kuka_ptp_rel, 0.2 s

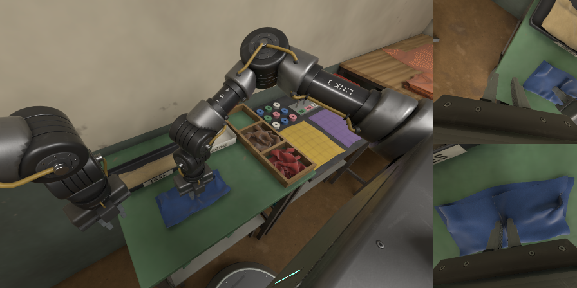R joints 99 -8 -121 97 -56 6 19, 442 21 14, 0 0 -100, -10 -100 0, 11. L joints 117 33 -126 122 -61 8 7, 451 244 122, 0 0 -100, 21 -98 0, 26. Torso joints 755. Base. Camera 162 175 615, 52 -43 -74, -60 -80 5

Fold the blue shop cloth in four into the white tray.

R: PTP_REL {A1 -0.12, A2 -0.07, A3 -0.08, A4 -0.19, A5 0.03, A6 0.01, A7 -0.12}
R: GRIP(15.8)
